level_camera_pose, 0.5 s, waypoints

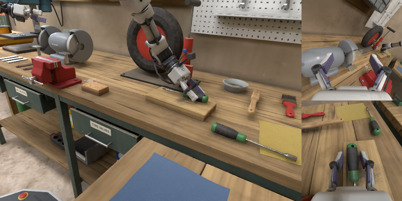R 194 297 672, 64 57 -52, -63 0 -78, 47. L -585 72 1139, 94 20 26, 32 -39 -86, 96. Camera 1201, 2 44 90, 100 -4 0
R549574418564557448437500422047 L354518535594520526532461414096

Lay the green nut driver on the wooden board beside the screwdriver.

R548574418564557449437500422047 L354518535594521526532461414096
